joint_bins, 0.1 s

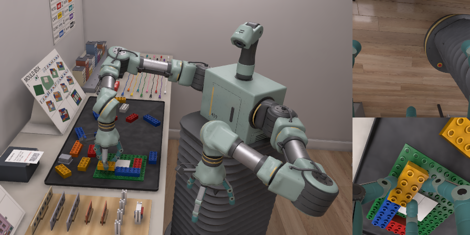R joints 104 33 -113 99 -105 85 -18, 512 -160 55, 1 2 -100, -55 -83 -3, 35, tips 0 -30 147, 20 13 146, -19 13 146. L joints 92 58 -78 130 -124 124 -60, 372 257 133, 0 0 -100, 0 -100 0, 142, tips 0 82 147, 71 -41 147, -71 -41 147. Torso joints 259. Base. Camera 926 828 843, -52 -71 -48, -83 55 8

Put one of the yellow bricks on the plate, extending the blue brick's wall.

127 128 128 128 127 127 129 36 128 128 128 128 128 128 128 128 128 128 128 128 128 128 128 128 255 128 128 128 128 128 128 128 128 128 128 128 128 128
